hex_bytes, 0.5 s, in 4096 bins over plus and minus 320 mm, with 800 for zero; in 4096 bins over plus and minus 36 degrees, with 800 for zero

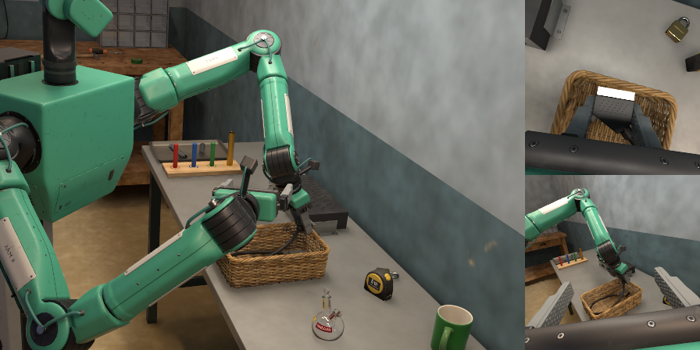R 38 500 1173, 24 7 97, 97 -9 -23, 110. L 180 771 1579, 38 91 16, 42 -2 -91, 47. Camera 1689, 3 37 93, 100 -9 0

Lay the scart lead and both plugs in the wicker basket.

80080180280180080000074D7E593A8E181767EA89
